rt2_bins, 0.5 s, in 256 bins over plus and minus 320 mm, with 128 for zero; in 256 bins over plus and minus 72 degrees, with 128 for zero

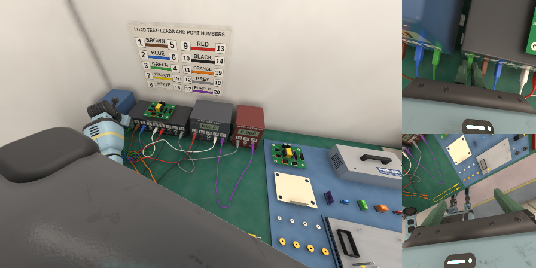R 377 -211 494, 0 0 -100, 0 -100 0, 110. L 460 639 51, 47 15 -87, 27 -96 -2, 11. Base. Head 28 47. Camera 116 36 617, 60 31 -73, 46 -89 0

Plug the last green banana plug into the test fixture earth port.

0 128 128 128 128 128 128 0 128 128 128 128 128 128 200 128 128 128 128 128
